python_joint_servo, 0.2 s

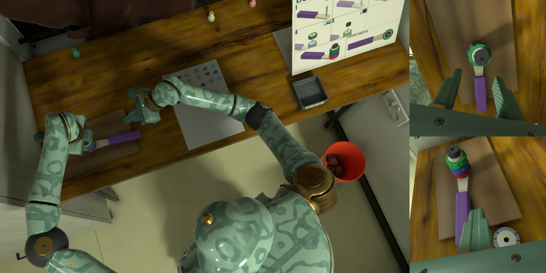R joints 67 17 -49 80 -128 73 -47, 628 13 79, 27 72 -64, 93 -36 -1, 0. L joints 114 24 -103 70 -109 96 -117, 637 159 137, 12 -4 -99, 74 -67 12, 45. Torso joints 250. Base. Camera 167 58 1223, 22 -17 -96, -63 -78 0
right.servo_j([1.175, 0.304, -0.864, 1.391, -2.232, 1.282, -0.825])
right.gripper.move(0.000)
left.servo_j([1.985, 0.426, -1.796, 1.216, -1.909, 1.674, -2.042])
left.gripper.move(0.045)
torso.move(0.250)
base.move(0.000, 0.000, 0.000)

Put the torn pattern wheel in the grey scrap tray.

right.servo_j([1.172, 0.334, -0.843, 1.345, -2.212, 1.260, -0.850])
right.gripper.move(0.040)
left.servo_j([2.037, 0.557, -1.748, 1.526, -1.994, 1.582, -1.802])
